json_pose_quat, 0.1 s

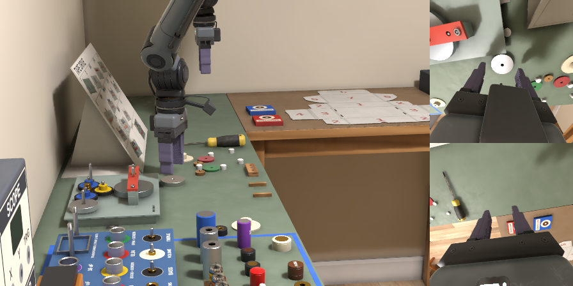R 144 -229 182, 0 0 -100, 1 -100 0, 46. L 253 263 48, 1 0 -100, -33 -94 0, 68. Base. Camera 267 1793 526, -7 -96 -27, -100 8 -2
{"right": {"position": [0.144, -0.229, 0.182], "rotation": [0.001, 1.000, 0.006, -0.002], "gripper": 0.046}, "left": {"position": [0.253, 0.263, 0.048], "rotation": [0.001, -0.986, 0.167, -0.003], "gripper": 0.068}, "base": [0.000, 0.000, 0.000]}

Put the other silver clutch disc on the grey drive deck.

{"right": {"position": [0.143, -0.229, 0.182]}, "left": {"position": [0.251, 0.261, 0.027], "rotation": [0.001, -0.986, 0.168, -0.003]}}
